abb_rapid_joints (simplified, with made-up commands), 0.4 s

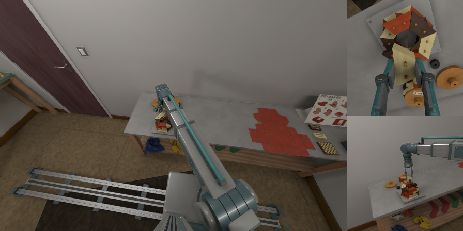R joints -32 90 84 84 0 -90 52, 584 332 184, 0 0 -100, 35 94 0, 32. Torso joints 552. Base. Camera 28 180 899, 60 8 -80, 14 -99 0
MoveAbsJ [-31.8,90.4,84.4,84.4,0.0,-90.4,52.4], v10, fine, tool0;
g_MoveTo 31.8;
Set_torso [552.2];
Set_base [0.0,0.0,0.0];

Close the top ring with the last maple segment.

MoveAbsJ [-30.4,84.9,61.3,61.2,0.0,-85.0,60.2], v300, fine, tool0;
g_MoveTo 0.0;
